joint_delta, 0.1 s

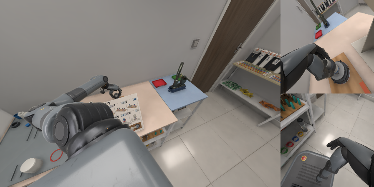R joints -15 13 -32 53 -149 16 -162, 190 -65 578, -37 37 -85, 90 -9 -43, 96, tips 17 -13 122, 29 106 123, 6 107 125, -18 107 121. L joints -45 51 35 96 90 -52 -43, 259 652 951, -1 -2 -100, -100 6 1, 40, tips 17 -18 124, 26 -74 125, 6 -75 125, -14 -42 56. Torso joints 807. Base. Head 54 46. Camera 97 65 1563, 41 56 -72, 81 -59 0

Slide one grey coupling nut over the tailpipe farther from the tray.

R500500500500501500500500t500500500i500500500m500500500r500500500 L520492477478493512484485t505458485i498522494m500522492r500500500 B500500500 E499500
